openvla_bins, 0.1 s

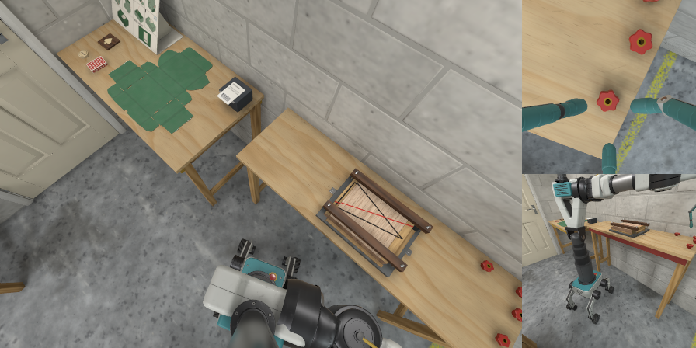R 797 491 693, 1 37 93, 64 71 -29, 52, tips 0 -33 200, 28 16 200, -28 16 200. Base. Head 20 69. Camera 1784, -1 -37 -93

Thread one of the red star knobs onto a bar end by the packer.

127 132 135 128 126 124 75 128 128 128 128 128 128 128 128 128 128 128 128 128 128
